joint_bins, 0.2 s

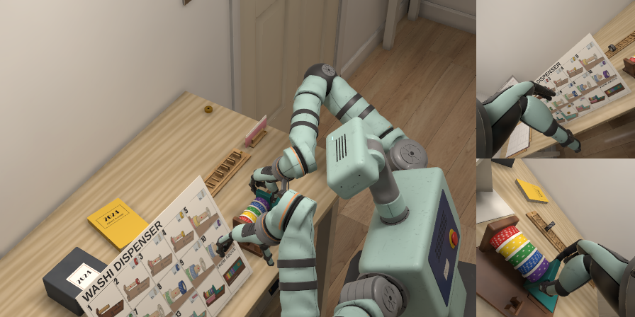R joints 133 56 -77 128 127 -127 157, 484 -73 89, -1 -4 -100, 97 -25 0, 26, tips 13 12 104, 13 63 105, 5 38 53. L joints 166 102 -77 114 165 -141 104, 404 300 317, 0 0 -100, -100 0 0, 81, tips 13 10 103, 18 -89 104, 3 -90 105. Torso joints 60. Base. Camera 92 1209 1533, 24 -67 -70, -95 -32 -1

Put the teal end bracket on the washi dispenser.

127 127 127 128 127 128 129 34 128 128 128 128 128 128 128 128 128 128 128 128 128 128 128 128 255 128 128 128 128 128 128 128 128 128 128 128 128 128
